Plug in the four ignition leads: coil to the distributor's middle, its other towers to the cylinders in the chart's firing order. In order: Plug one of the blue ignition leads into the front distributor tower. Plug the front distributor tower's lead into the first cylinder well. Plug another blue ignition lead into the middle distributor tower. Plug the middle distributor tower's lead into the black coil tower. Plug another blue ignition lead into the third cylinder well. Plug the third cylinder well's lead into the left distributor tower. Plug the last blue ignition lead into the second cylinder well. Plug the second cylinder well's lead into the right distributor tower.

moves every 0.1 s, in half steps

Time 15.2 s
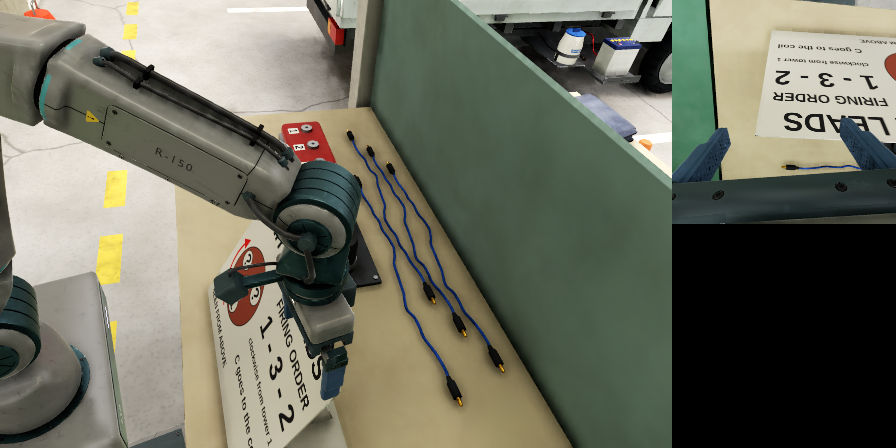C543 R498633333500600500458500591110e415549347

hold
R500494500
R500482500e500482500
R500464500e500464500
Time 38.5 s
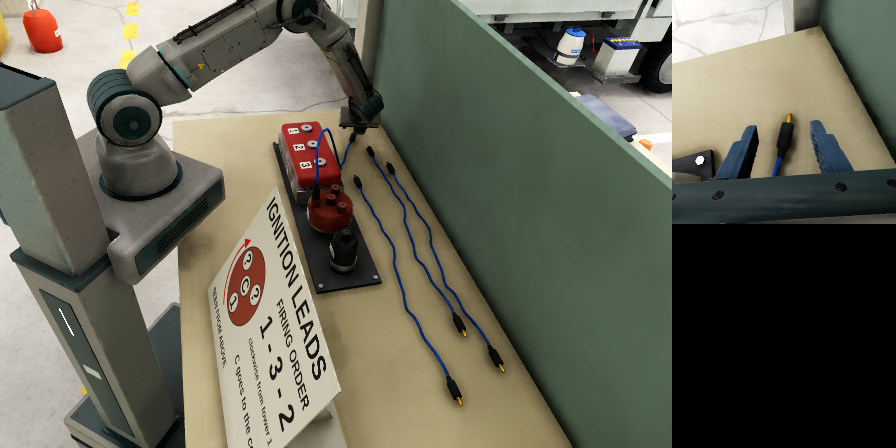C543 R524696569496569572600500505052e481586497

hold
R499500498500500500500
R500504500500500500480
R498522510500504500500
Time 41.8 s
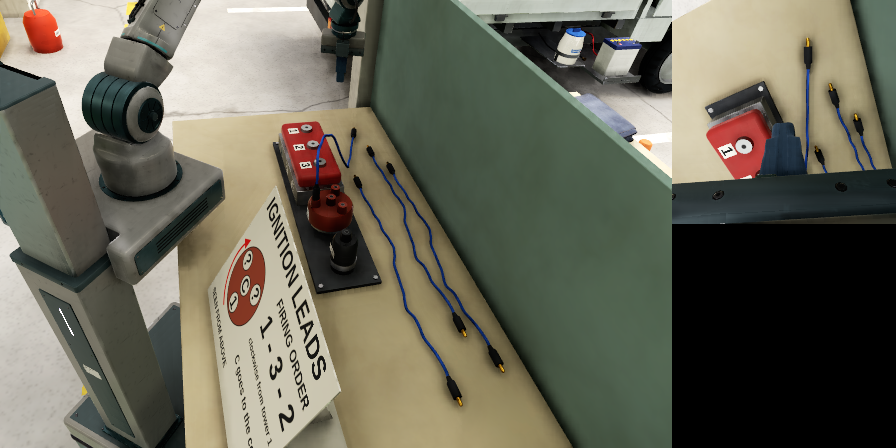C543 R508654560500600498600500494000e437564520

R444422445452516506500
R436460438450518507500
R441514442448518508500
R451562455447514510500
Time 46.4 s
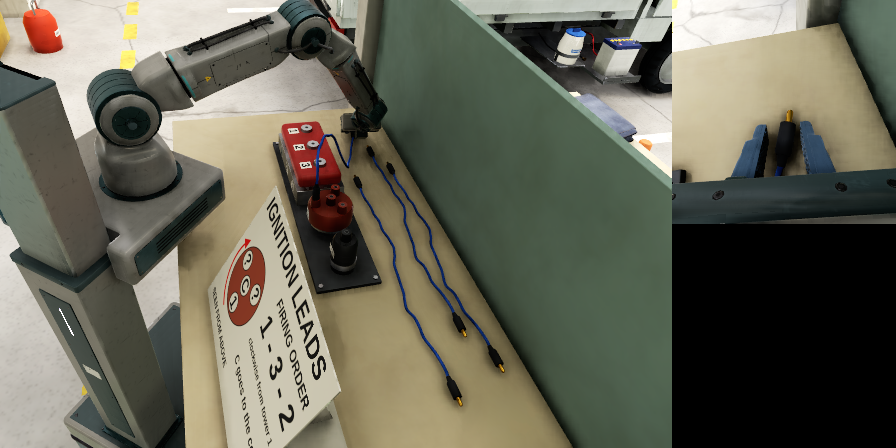C543 R524707578488569571599500516031e486600499

hold
R500504500
hold
hold
R500502500500500500469
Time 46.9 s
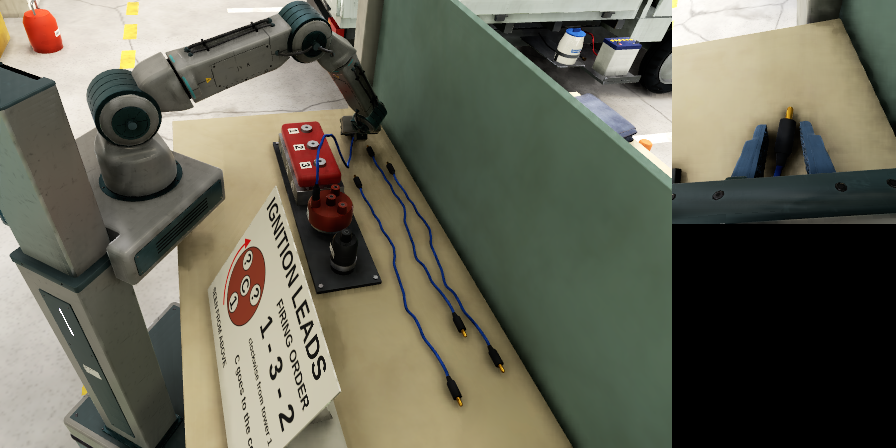C543 R524708578488569571599500516031e486602499

hold
hold
R500502500
hold
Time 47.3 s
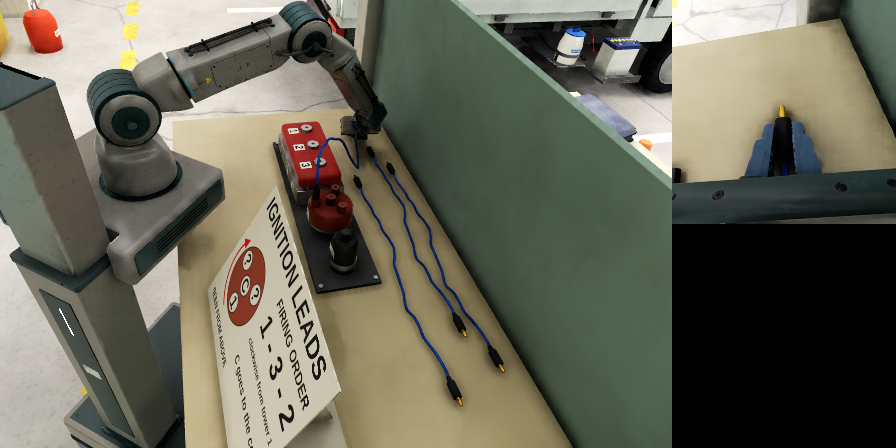C543 R524708578488569571599500516015e486602499

hold
hold
hold
hold
R496472497493502499500
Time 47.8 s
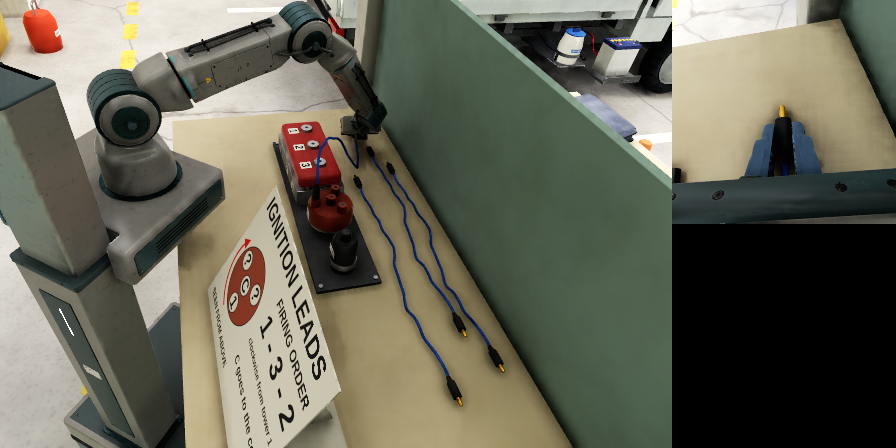C543 R524708578488569571599500516015e486602499

R493438495483504497500
R487404491471504496500
R479394484462504494500
R473388477453506494500
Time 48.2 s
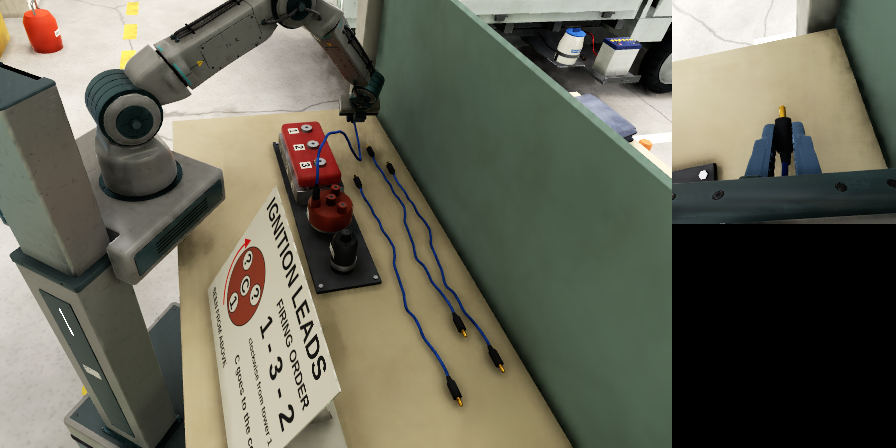C543 R521692576492581558599500514015e475584505

R469386473448508494500
R466386472445510493500
R465388468444510494500
R463388465443510497500
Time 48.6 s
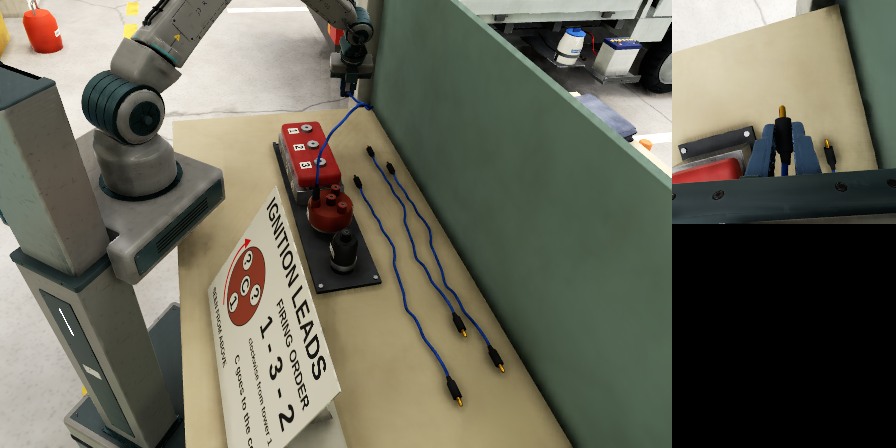C543 R514670570498597526600500508015e451568516

R461386461443510497500
R458386456445510498500
R456392450448512499500
R449420436449516500500
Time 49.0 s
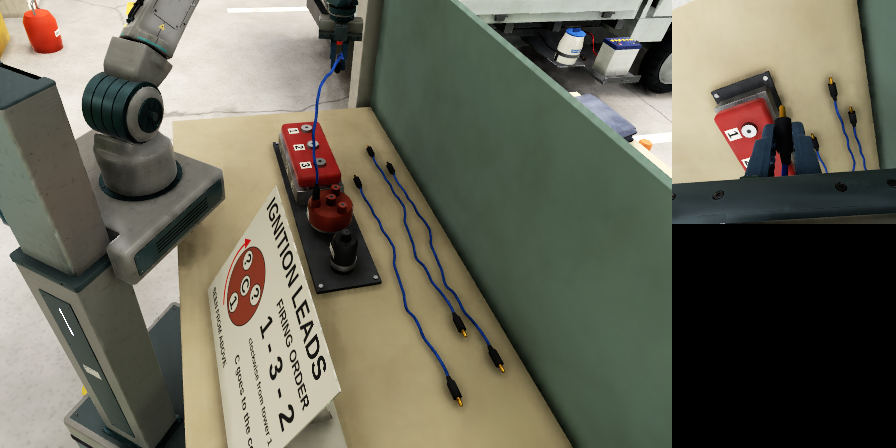C543 R507650563500600494600500501015e436564520

R443460425450522502500
R445522429449524505500
R452572443448522508500
R462604459449518509500
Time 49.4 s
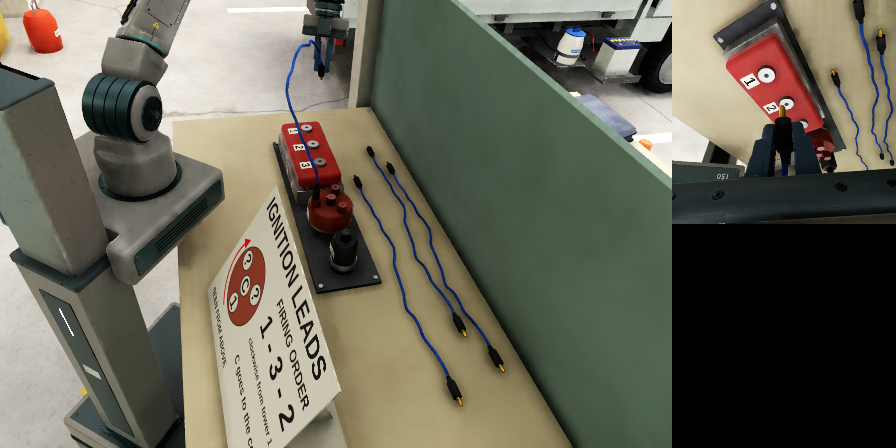C543 R495649548493590457599500485015e431568526

R468604471455516509500
R476592478466512508500
R484578486476508505500
R492562493484506503500
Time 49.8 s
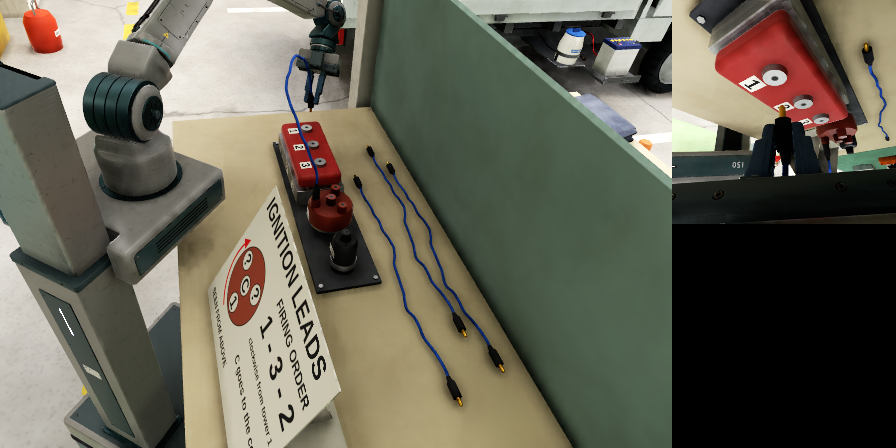C543 R490666544484576437597500476015e434587536

R495544498
R497522499496502502500
R499506498
R500502500500500500500
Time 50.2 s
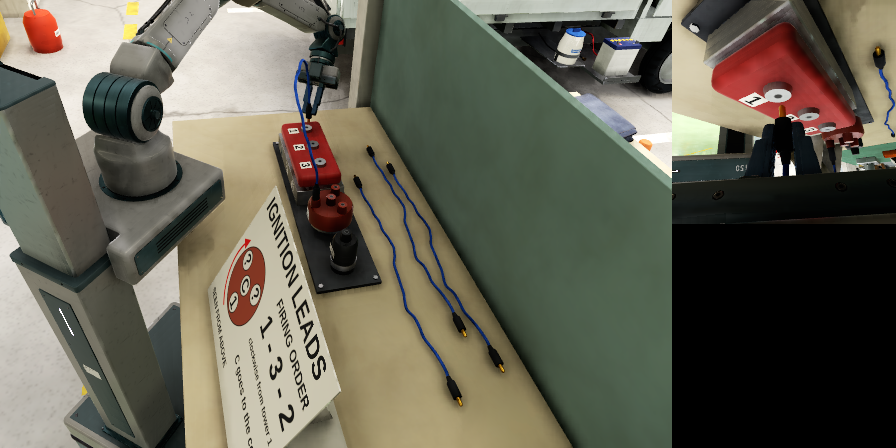C543 R489674543482572433597500474015e435592538

R500500500
hold
hold
hold
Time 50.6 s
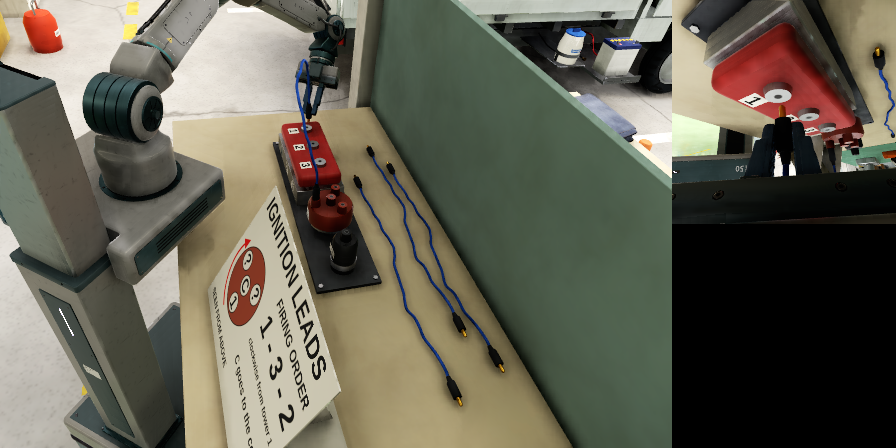C543 R489674543482572433597500474015e435592538

R502498499
hold
hold
hold
R497506499
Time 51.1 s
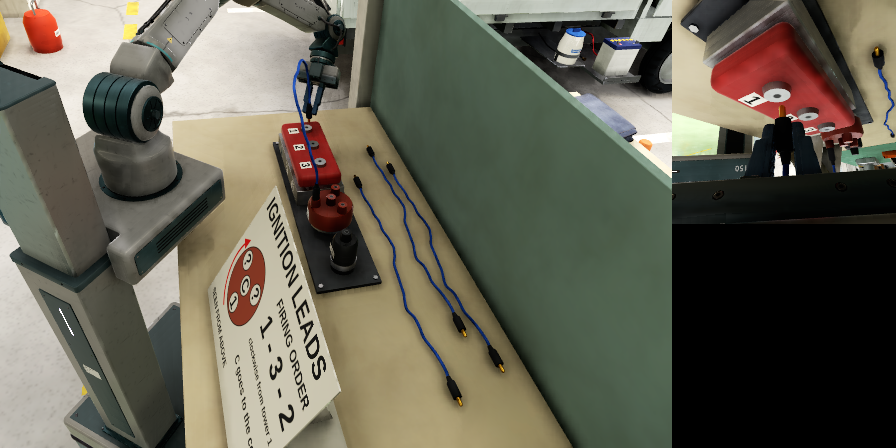C543 R490674543482572433597500474015e435592538

R492510497
R492512497
R497512499
R500512500
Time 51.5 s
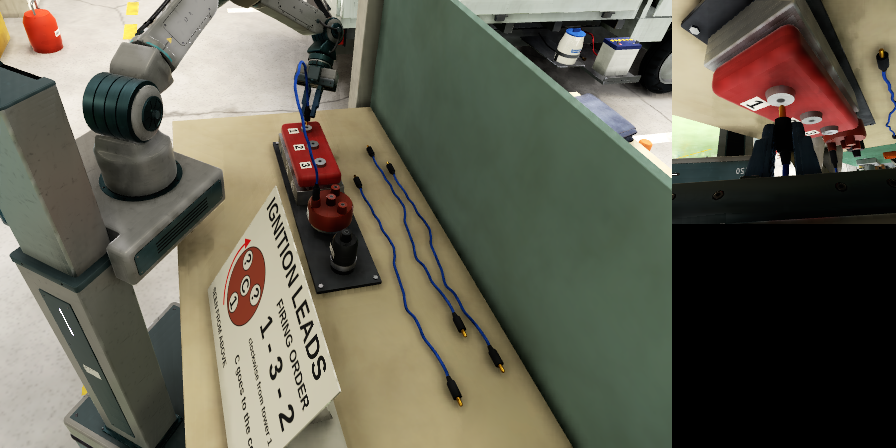C543 R488676543482572433597500474015e435593538

R501512502
R500510500
R500510500
R500508500
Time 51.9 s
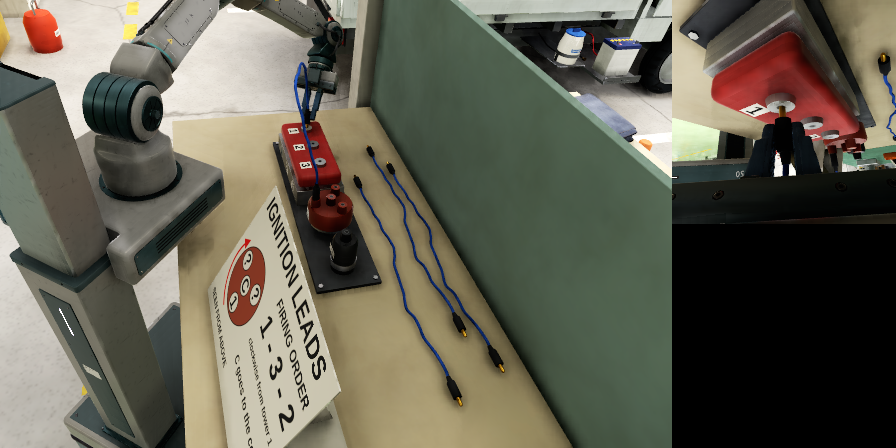C543 R488678543482572433597500474015e435594539

hold
hold
R503512501
R503520501
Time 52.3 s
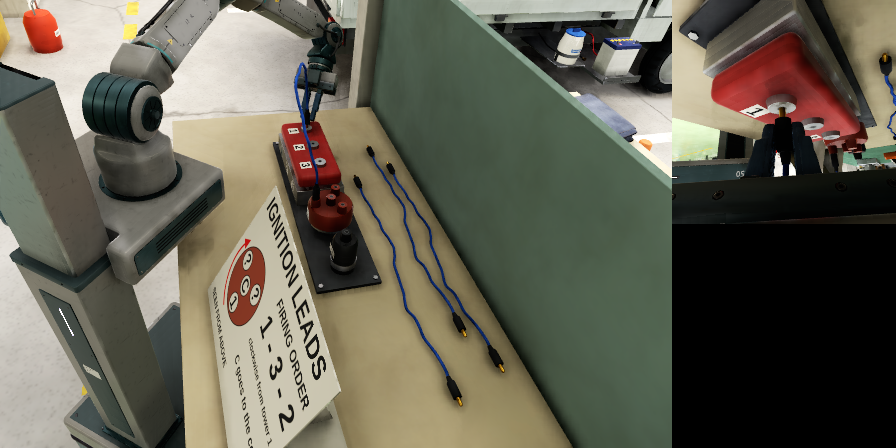C543 R488678542482572433597500474015e435595539

R503524501
R503522501
R503520501
R503518501
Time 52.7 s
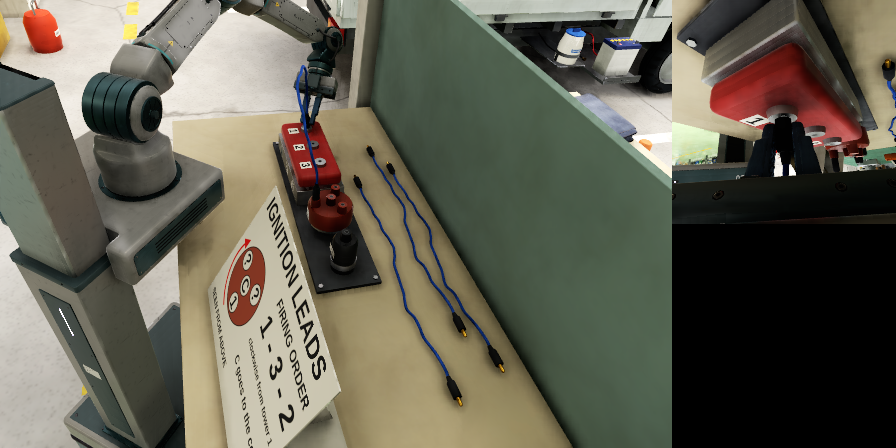C543 R488681542482571432597500474015e436597539

R503514501
hold
hold
R503506501
R503498501
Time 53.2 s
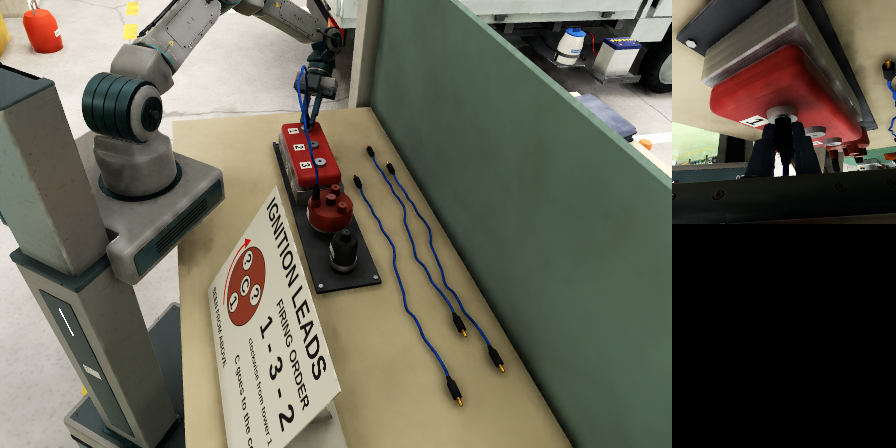C543 R488681542482571432597500474015e436597539

hold
R503496501
hold
hold
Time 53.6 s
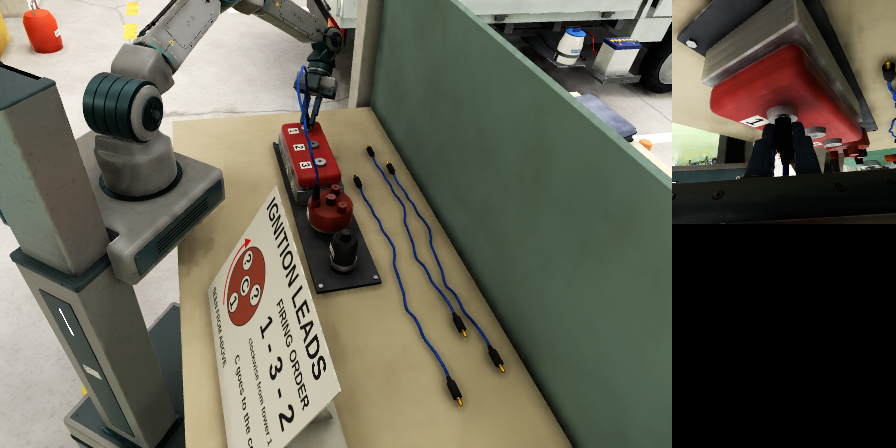C543 R488681542482572433597500474015e435596539

R503498501500500500515
R503498501500500500509
hold
hold
R500500500
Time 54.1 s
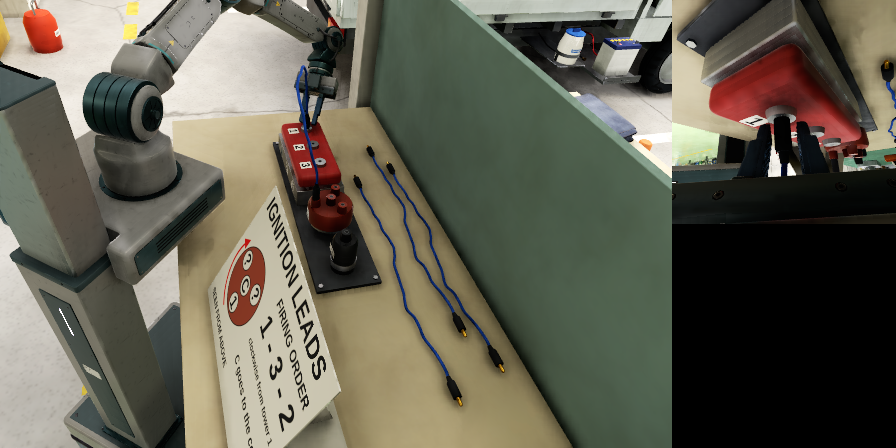C543 R489681543482572433597500474024e436596539

hold
hold
R508478521502498499500
R519460540510498497528
R551468535531494491500
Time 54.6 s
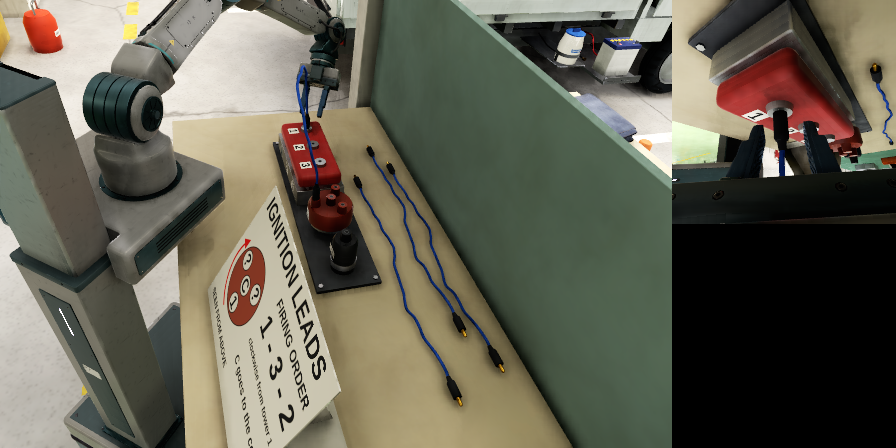C543 R491676548484576437597500475051e436595539

R579494515552490488500
R595520489567488487500
R598538472573486486500
R595548458574484488500
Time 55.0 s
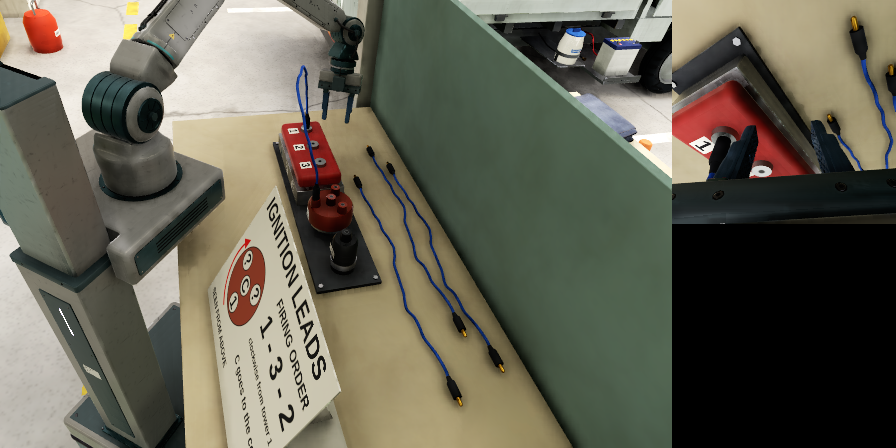C543 R510681545495597477599501485052e443581529

R585546450573480491500
R565538437569476495500
R544526427564470498500e599454369
R530514421563468501500e593474368
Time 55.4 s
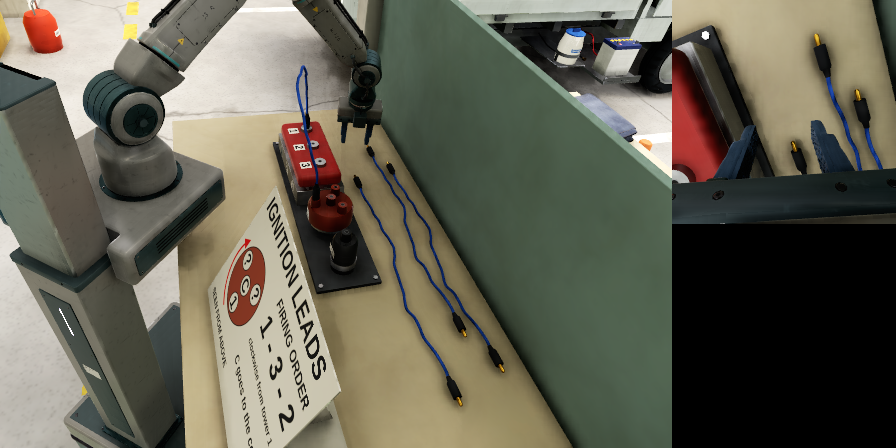C543 R522688534498598517600502500052e462569506

R524506417564470504500e592494364
R523504415566472508500e596520360
R521514421565474510500e598550363
R518530440554480509500
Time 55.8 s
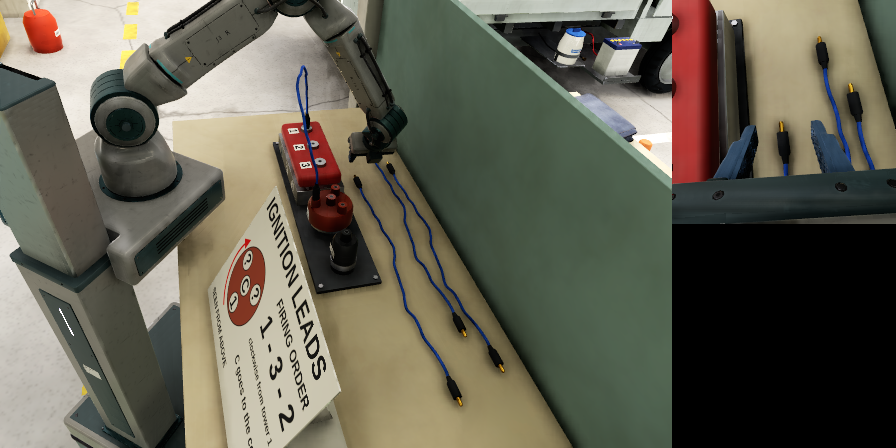C543 R527690516486578560597500523052e481572479

R508546463537486508500
R501540484521492506500
R500522496
R500504500503500501500
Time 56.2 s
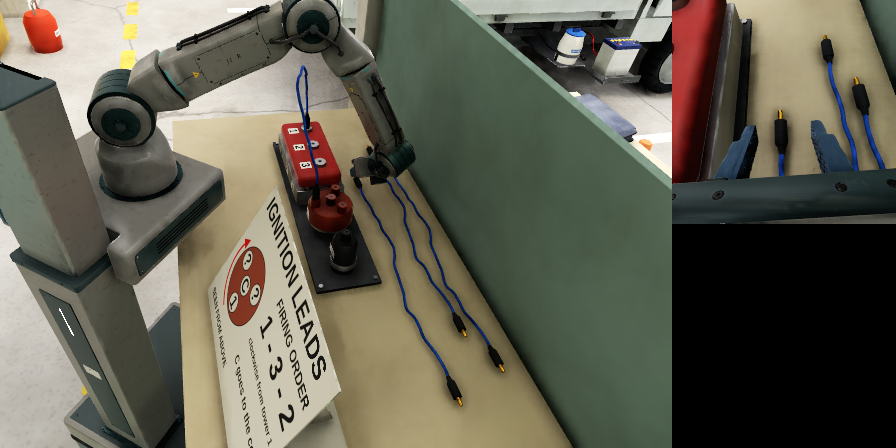C543 R528696512480570569596500528052e490583469

hold
R500500500500500500472
R495514507500502500500
R487532520500504500500
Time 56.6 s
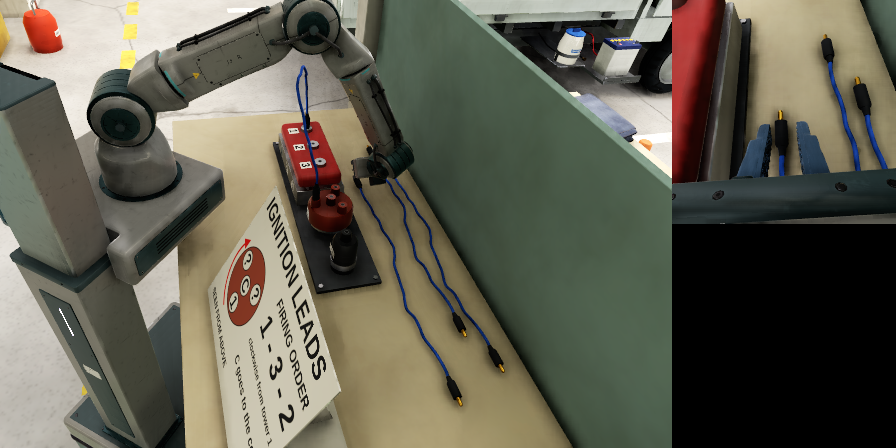C543 R528698513481569569596500527024e490584469

R483546524
R488546517500502500500
R495538507
R498528501
